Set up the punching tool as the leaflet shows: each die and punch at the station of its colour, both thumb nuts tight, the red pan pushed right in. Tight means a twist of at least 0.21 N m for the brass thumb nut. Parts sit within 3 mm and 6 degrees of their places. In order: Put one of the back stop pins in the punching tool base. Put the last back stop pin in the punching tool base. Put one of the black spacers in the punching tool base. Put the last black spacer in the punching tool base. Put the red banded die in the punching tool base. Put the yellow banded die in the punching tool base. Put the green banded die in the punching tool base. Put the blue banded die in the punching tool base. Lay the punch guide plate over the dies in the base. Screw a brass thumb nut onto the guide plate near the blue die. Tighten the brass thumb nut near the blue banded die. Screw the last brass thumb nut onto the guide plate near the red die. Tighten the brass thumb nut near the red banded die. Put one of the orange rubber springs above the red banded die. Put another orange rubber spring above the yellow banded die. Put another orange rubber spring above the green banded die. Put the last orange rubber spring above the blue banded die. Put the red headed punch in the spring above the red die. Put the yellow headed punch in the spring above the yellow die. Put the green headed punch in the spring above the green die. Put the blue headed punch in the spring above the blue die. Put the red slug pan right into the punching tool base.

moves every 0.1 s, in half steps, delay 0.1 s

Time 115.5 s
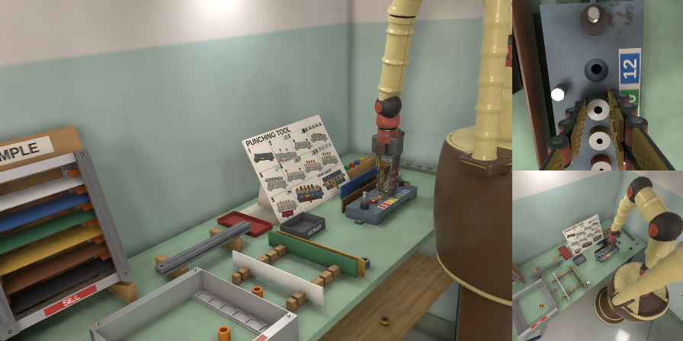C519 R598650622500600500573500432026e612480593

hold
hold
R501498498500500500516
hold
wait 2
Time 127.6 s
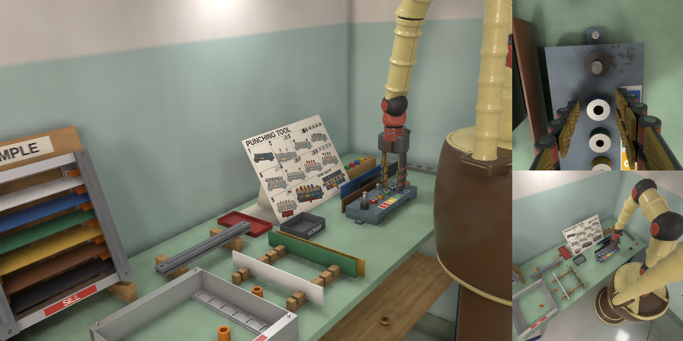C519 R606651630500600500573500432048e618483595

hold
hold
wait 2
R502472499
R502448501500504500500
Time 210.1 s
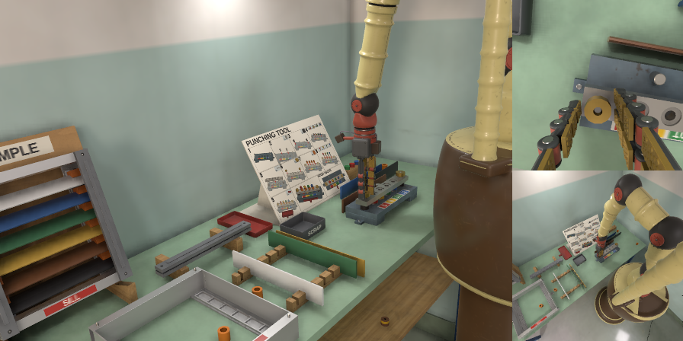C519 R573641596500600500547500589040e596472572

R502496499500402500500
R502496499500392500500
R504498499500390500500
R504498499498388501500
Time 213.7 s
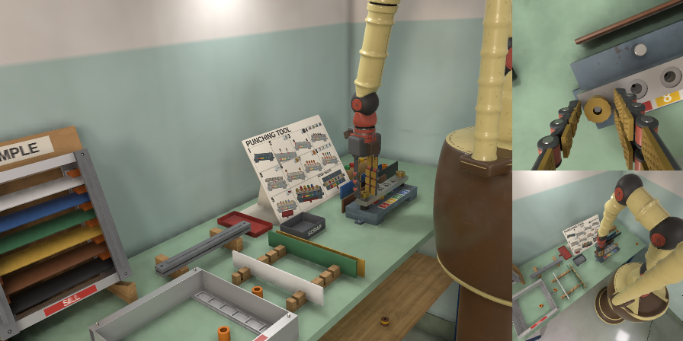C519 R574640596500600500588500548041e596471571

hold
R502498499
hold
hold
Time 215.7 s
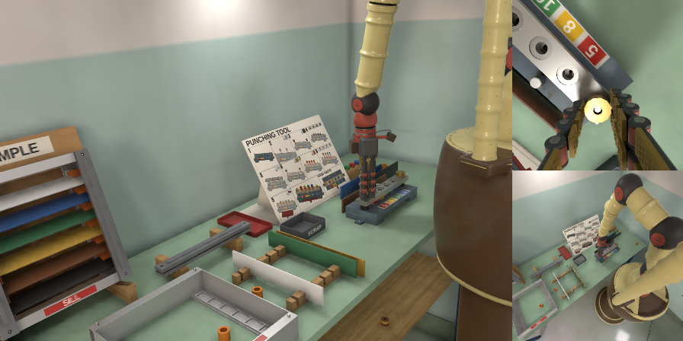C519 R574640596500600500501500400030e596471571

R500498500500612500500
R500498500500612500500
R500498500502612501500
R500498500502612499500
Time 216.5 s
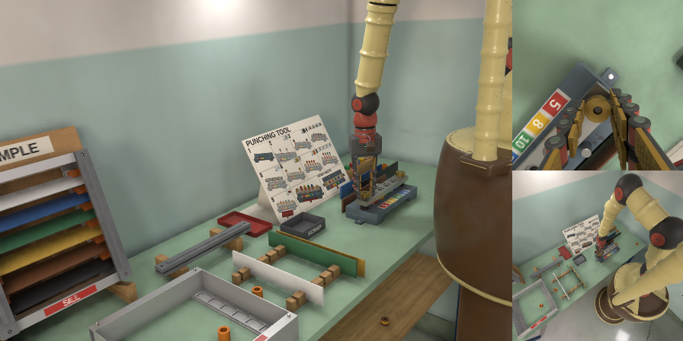C519 R574640595500600500400500508030e596471572

R502498501502612499500
R502498501500612500500
R502498501500610500500
R502498501502610499500
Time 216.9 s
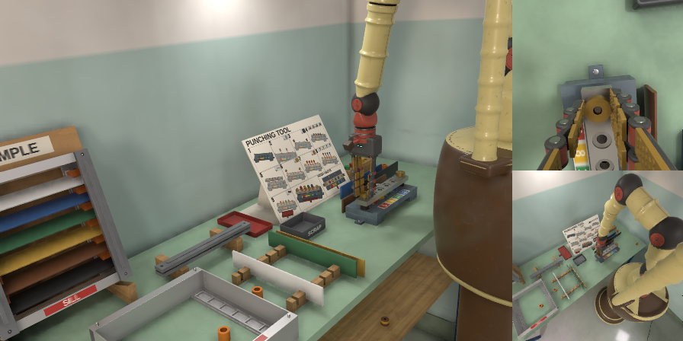C519 R573640595499600500438500579030e596471572

R502498501501610498500
R502498501499612498500
R504498499500608500500
R504498499502586499500
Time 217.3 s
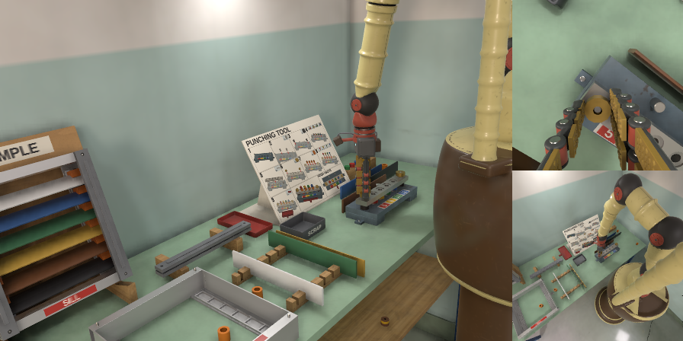C519 R573641596500600500525500597030e596471572

R504498499500560500500
R504498499500532500500
hold
hold
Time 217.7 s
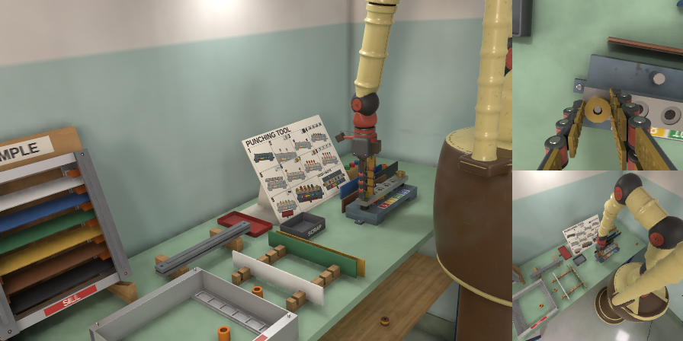C519 R573641596500600500551500586030e596471572

hold
R504498499500500500510
Re500506494
hold
hold
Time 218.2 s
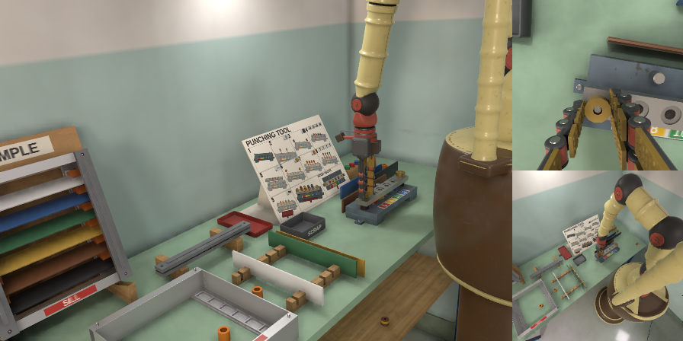C519 R573641596500600500551500586030e596472572

hold
hold
hold
hold
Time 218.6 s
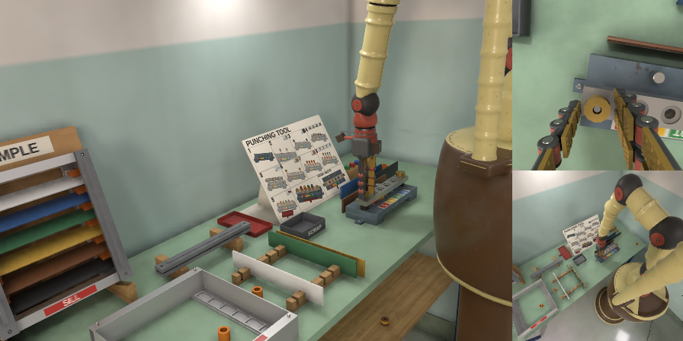C519 R574641596500600500551500586040e596472572

hold
hold
R502496499500478500500
R502496499500454500500
R502496499501426502500
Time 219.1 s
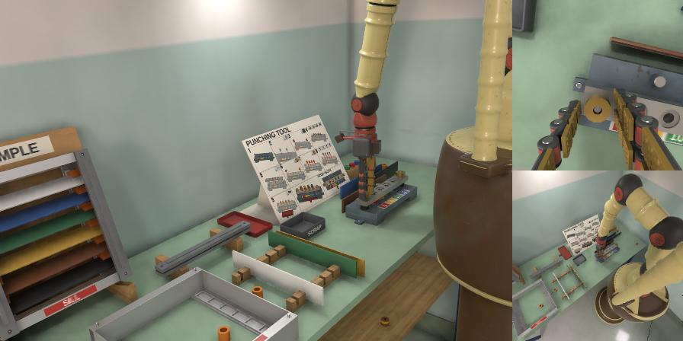C519 R573641596500600500542500591040e596472572

R503498497501402502500
R504498499500390500500
R502496499500390500500
R502496499500390500500
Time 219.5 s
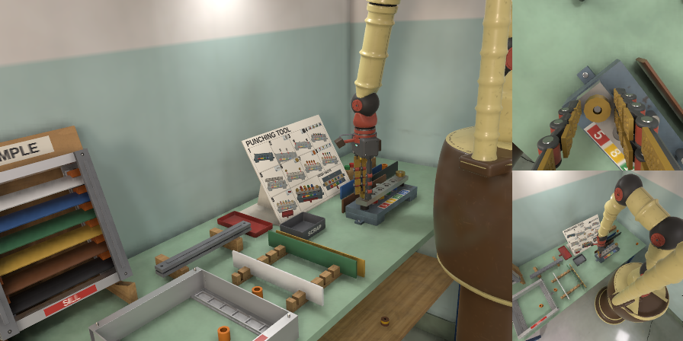C519 R573641596500600500471500596040e596472571

R503496497498390501500
R504498499498390501500
R504498499501390502500
R504498499501388502500
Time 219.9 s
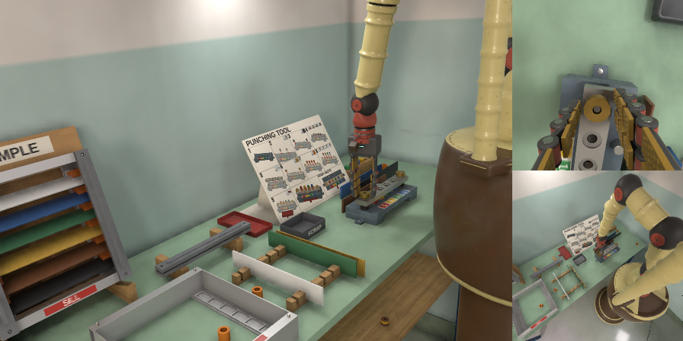C519 R573641596500600500410500544040e596472572

R504496499500388500500
R502496499500390500500
R502496499498390501500
R502498499498390501500
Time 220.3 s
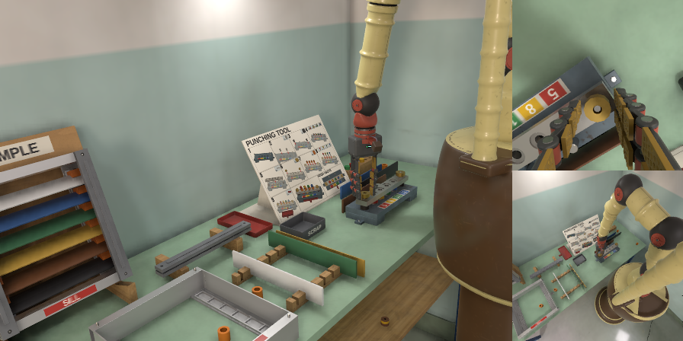C519 R574641596500600500407500464040e596472571

R502498499501390502500
R504496499501388502500
R504496499500388500500
R502496499500390500500
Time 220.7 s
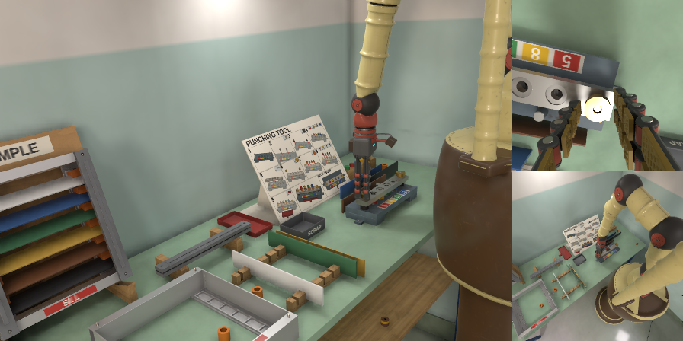C519 R574641596500600500464500407040e596472571

R502498499500390500500
R502498499501390502500
R504496499501390502500
R504496499500388500500
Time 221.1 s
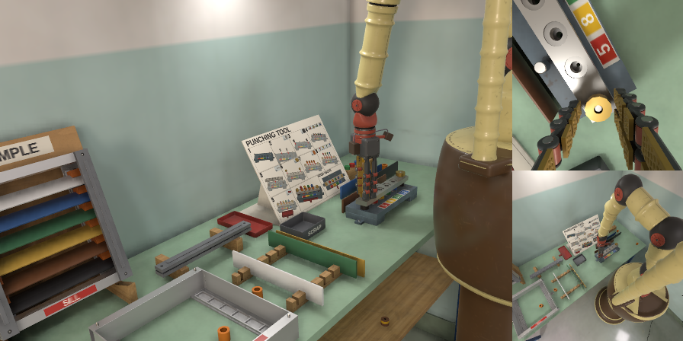C519 R574641596500600500543500410040e596472572

R502496499500388500500
R502498499500390500500
R502498499498390501500
R501496498498390501500
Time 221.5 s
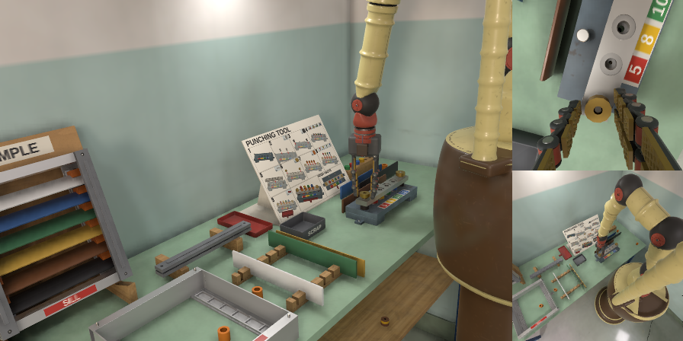C519 R574641596500600500596500471040e596472571

R502496499501394502500
R504496499501414502500
R504496499500440500500
R502496499500468500500
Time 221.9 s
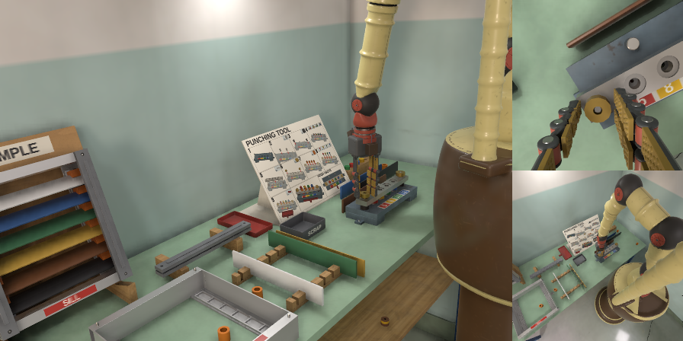C519 R574641596500600500592500540040e596472571

hold
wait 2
R504498499500500500460
hold
hold
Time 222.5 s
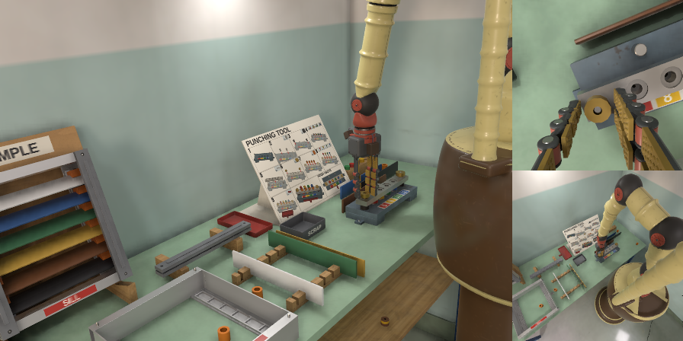C519 R574641596500600500588500548040e596472571

hold
hold
hold
hold
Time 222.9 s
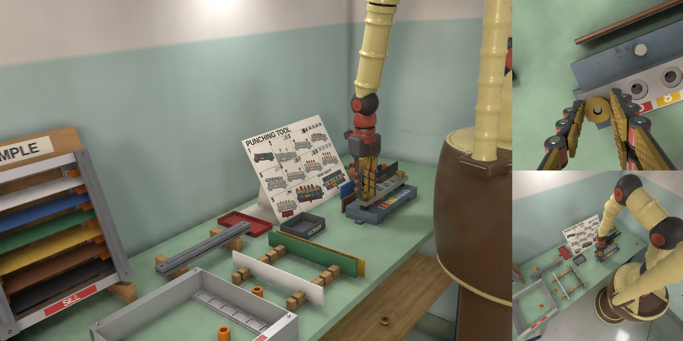C519 R574641596500600500588500548031e596472571

hold
hold
hold
R504496499500522500500
R504496499500546500500
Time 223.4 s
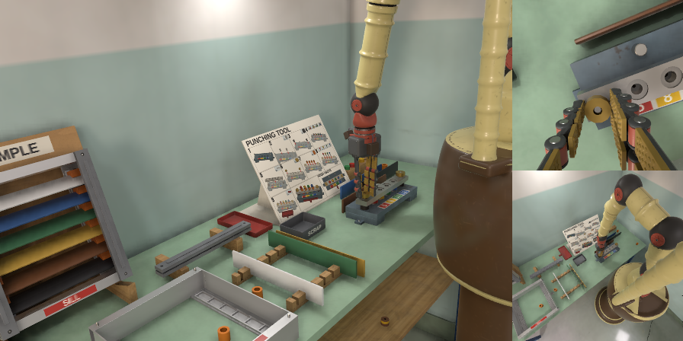C519 R574641596500600500588500548030e596472572

R503496497500576500500
R503496497500598500500
R503496497500608500500
R501496498500610500500
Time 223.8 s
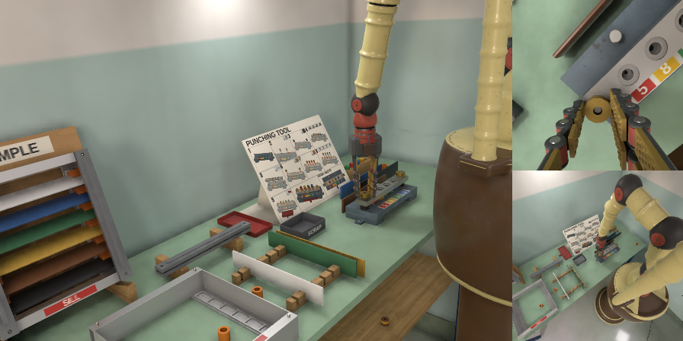C519 R574641596500600500600500498030e596472572

R501496498500610500500
R501496498500610500500
R501496498499610498500
R501496498499612498500
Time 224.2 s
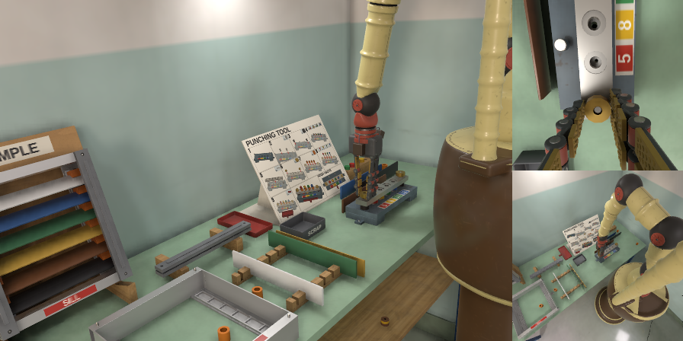C519 R574641596500600500566500425030e596472572

R501496498500612500500
R499496498500610500500
R500496500500610500500
R500496500500610500500
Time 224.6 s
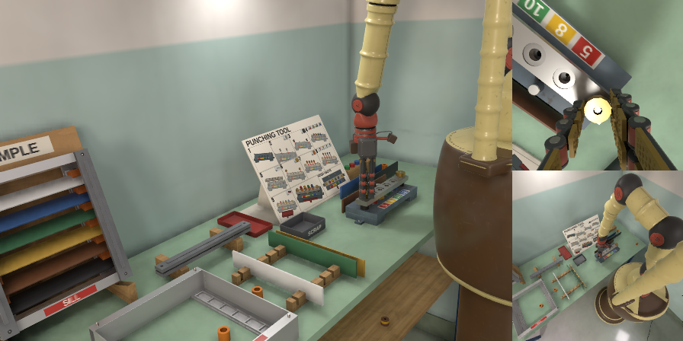C519 R574641596500600500490500401030e595472572

R500496500502612499500
R500496500502610499500
R500496500502610499500
R500496500502610499500
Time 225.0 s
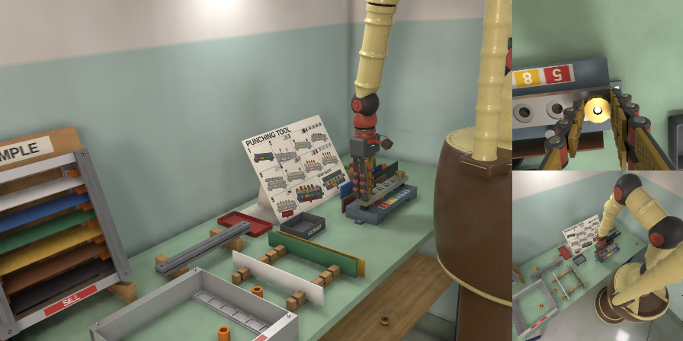C519 R574641595500600500420500440030e595472572

R500496500502610499500
R500496500502612499500
R502496501502612499500
R502496501500610500500
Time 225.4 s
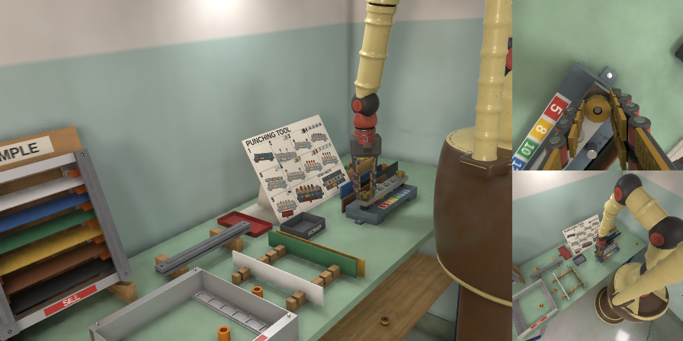C519 R574641595500600500402500518030e595472572

R502496501500610500500
R502496501502610499500
R502496501501610498500
R502496501500610500500
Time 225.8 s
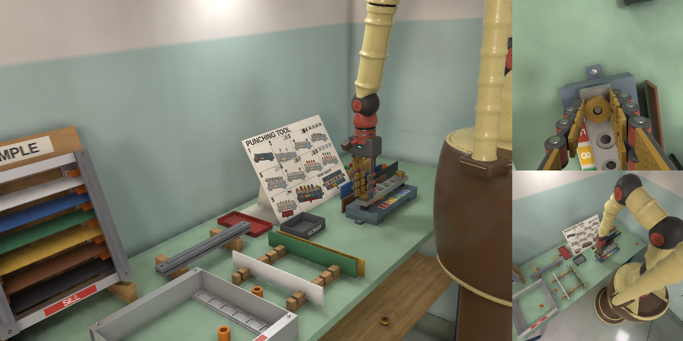C519 R573641595500600500446500584030e595472572

R502496501500612500500
R502496499502608499500
R504496499501586498500
R504496499500560500500
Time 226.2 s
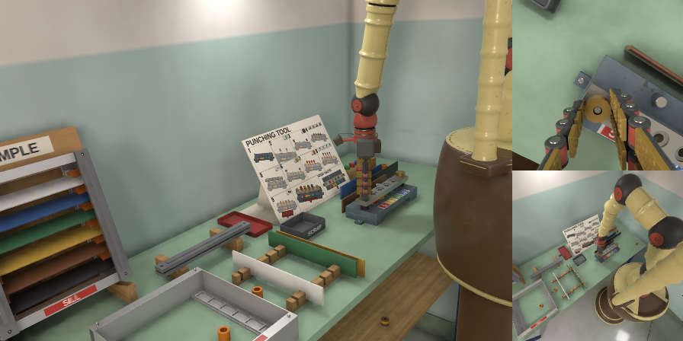C519 R573641596500600500525500597030e595472572

R504496499500532500500
hold
hold
hold
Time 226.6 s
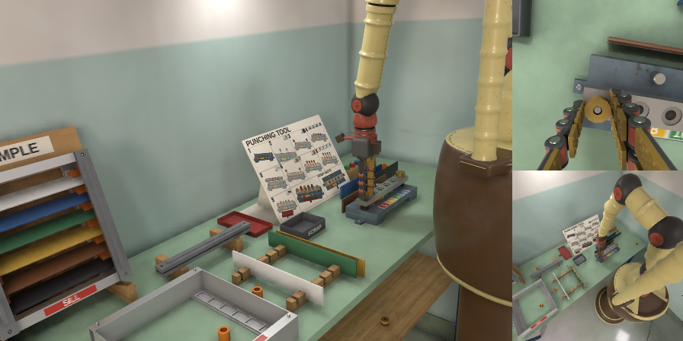C519 R573641596500600500551500586030e595472572

R504496499500500500510
hold
hold
hold
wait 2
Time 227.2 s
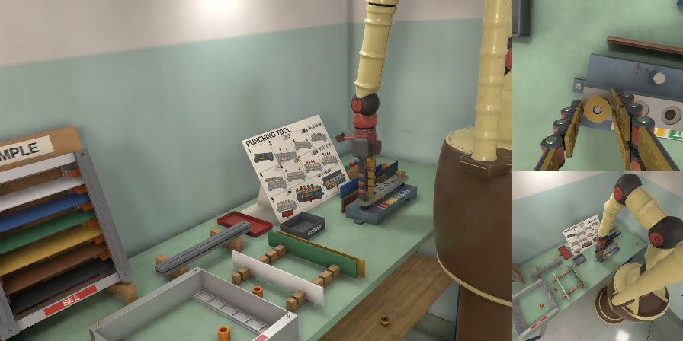C519 R574641596500600500551500586039e595472572

hold
hold
R502498499500478500500
R502498499500454500500
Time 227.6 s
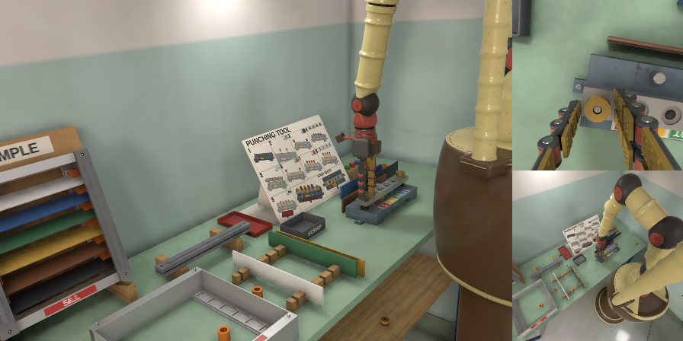C519 R574641596500600500550500587040e595472572

R502496499500424500500
R502496499501402502500
R501496498501392502500
R503496497500390500500
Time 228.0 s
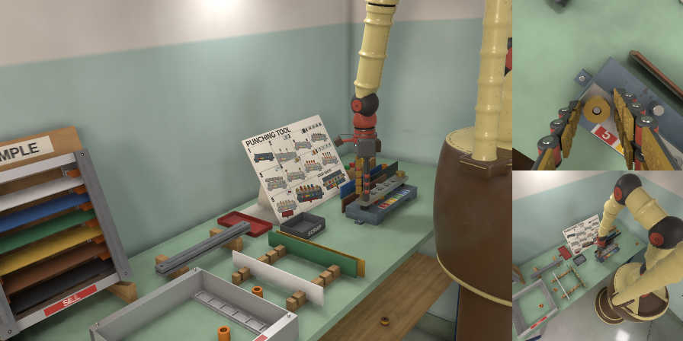C519 R573641596500600500491500600040e595472572

R504496499498390501500
R504498499498390501500
R504498499501388502500
R502496499501388502500
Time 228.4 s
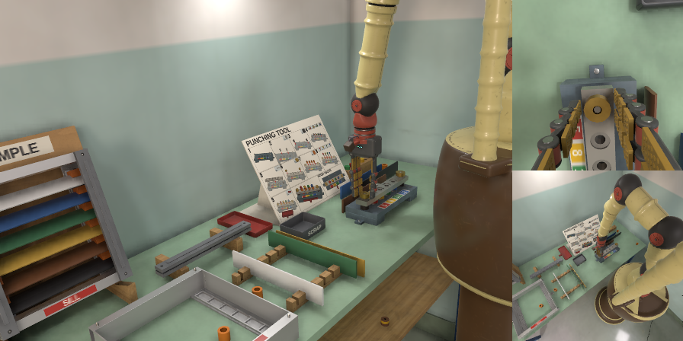C519 R574641596500600500421500561040e595472572

R504496499500390500500
R504498499500390500500
R502498499500390500500
R502496499498390501500
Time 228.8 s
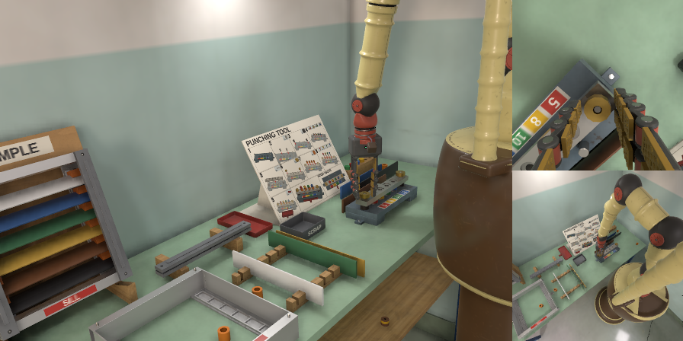C519 R574641596500600500401500483040e595472572

R502496499498388501500
R504498499501388502500
R504498499501390502500
R504496499500390500500
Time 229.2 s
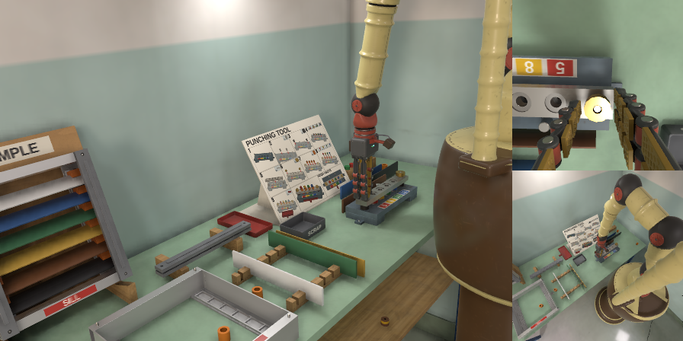C519 R574641596500600500446500416040e595472572

R502496499500390500500
R502496499501390502500
R502498499501390502500
R502498499500388500500
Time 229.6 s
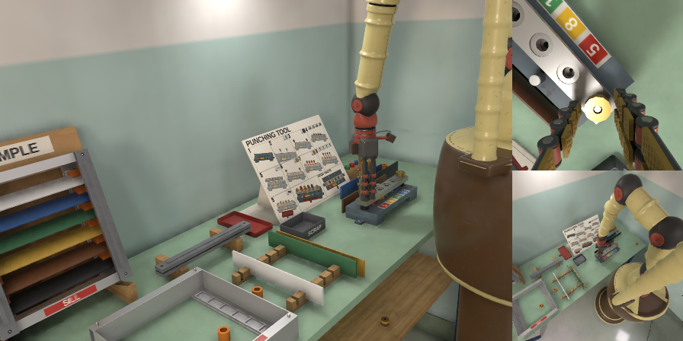C519 R574641596500600500524500403040e596472572

R502496499500388500500
R502496499500390500500
R504496499500390500500
R502498499499390502500
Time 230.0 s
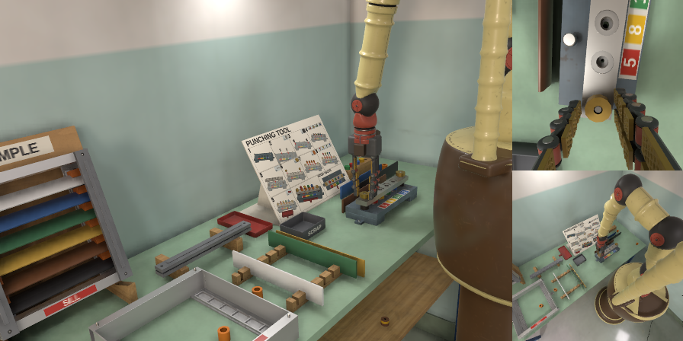C519 R574641596500600500588500452040e596472572

R502496499499390502500
R502496499500392500500
R501496498500412500500
R503498497500440500500
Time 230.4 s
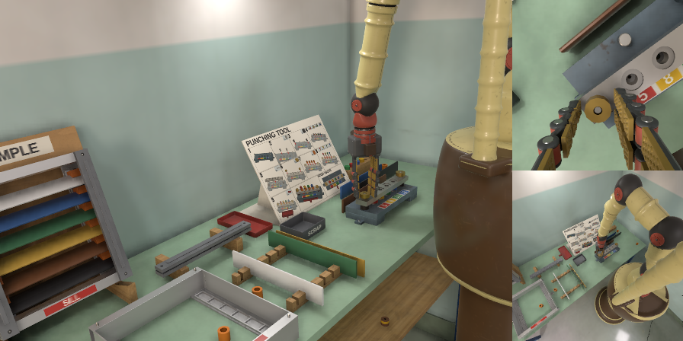C519 R573641596500600500595500530040e596472572

R504498499501470502500
R504496499501490502500
R502496499
hold
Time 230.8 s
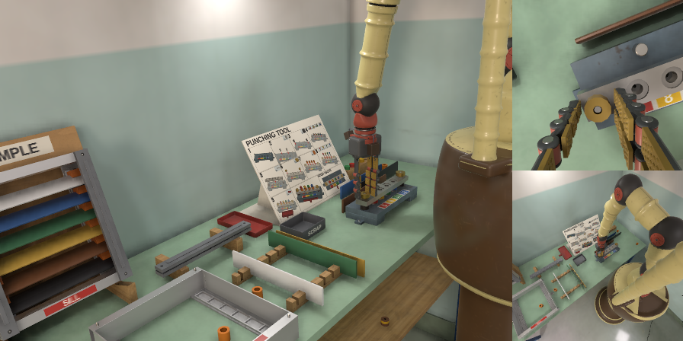C519 R574641596500600500587500549040e596472572

hold
hold
R504496499500500500460
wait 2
R502498499
hold
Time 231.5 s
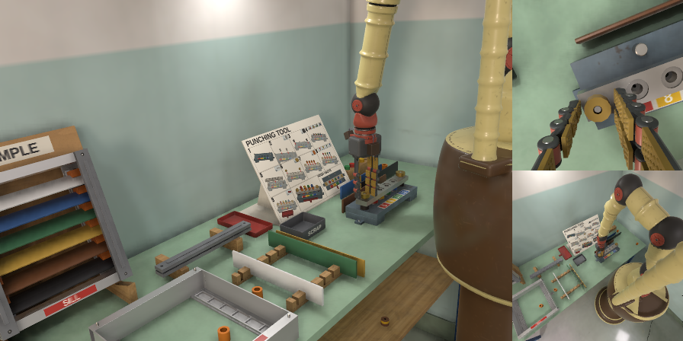C519 R574641596500600500587500548040e596472572

hold
hold
hold
hold
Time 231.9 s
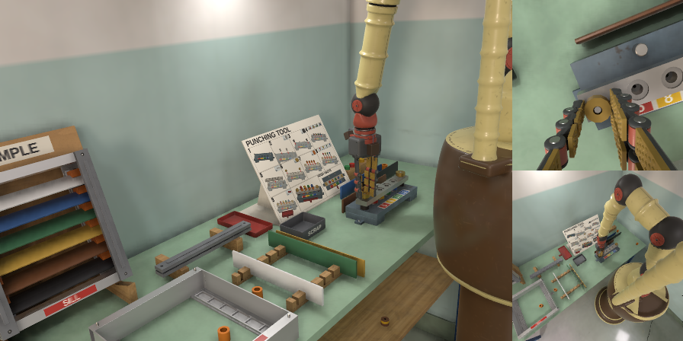C519 R574641596500600500587500548031e596472572

hold
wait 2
R502496499500522500500
R502496499500546500500
R502496499500576500500
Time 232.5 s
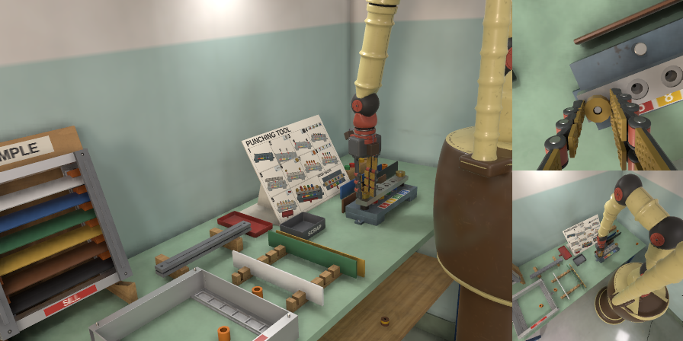C519 R574641596500600500592500538030e596472572

R502496499500598500500
R502496499500608500500
R502496499500610500500
R502496499499612498500
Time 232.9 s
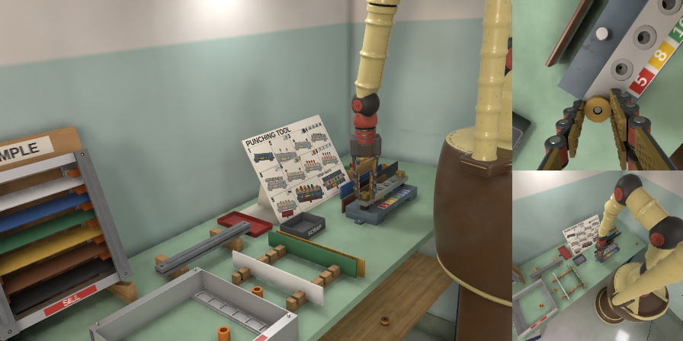C519 R574641596500600500598500478030e596472572

R501496498499612498500
R501496498499610498500
R501496498500610500500
R502496499500612500500
